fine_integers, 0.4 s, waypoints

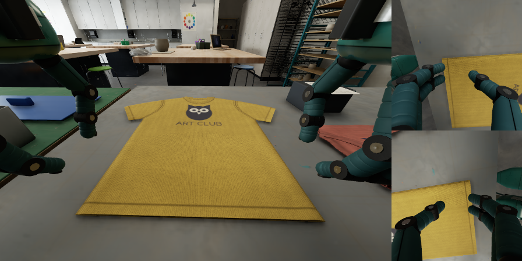R 305 -148 96, 0 0 -100, -99 14 0, 40, tips 0 -29 146, 12 28 147, -12 28 147. L 314 157 96, 0 0 -100, 99 -14 0, 40, tips 0 29 146, 12 -28 147, -12 -28 147. Base. Head 0 35. Camera 192 0 197, 82 0 -57, 0 -100 0
30471,-14765,9612,20626,-23690,-72,3974,0,-2918,14550,1152,2767,14658,-1151,2766,14658,31354,15660,9606,-23725,-20592,-24,4031,0,2940,14570,1151,-2801,14689,-1152,-2801,14689,0,0,0,7,6106

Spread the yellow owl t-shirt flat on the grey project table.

29910,-15606,8465,22056,-22359,-86,3972,0,-2912,14516,1151,2846,14624,-1151,2846,14624,30204,14607,8642,-22306,-22097,-3,4048,0,2936,14576,1152,-2773,14698,-1151,-2773,14698,5,-8,0,15,6110
